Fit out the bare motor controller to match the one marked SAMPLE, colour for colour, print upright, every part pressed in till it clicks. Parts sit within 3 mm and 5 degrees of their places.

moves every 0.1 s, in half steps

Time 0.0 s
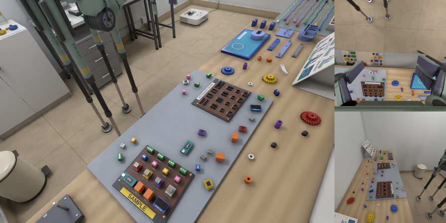C549 R490577476500600500561500579120e457556550

hold
B504498500
B516494500
B530489500
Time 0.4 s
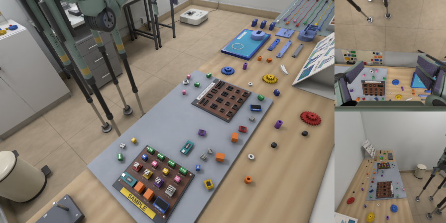C549 R492576473500600500561500579120e459556547

B542484500
B549481500
B551481500
B546483500
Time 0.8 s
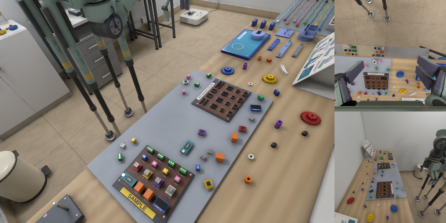C549 R504577453500600500561500579120e470556529

B536486500
B523491500
B508497500
hold
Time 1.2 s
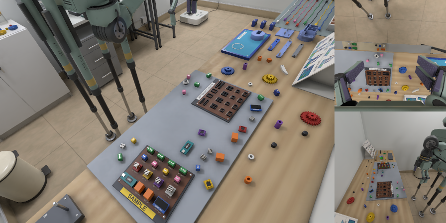C549 R509577445500600500561500579120e476556519

hold
hold
hold
hold
R500500500
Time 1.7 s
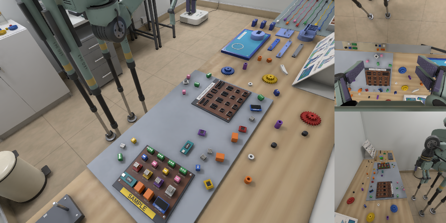C549 R509577446500600500561500579120e476556519

R502504496e497494500
R505510487500498500460e493480498
R509520469500496500460e493460490
R518528450500496500460e509456478
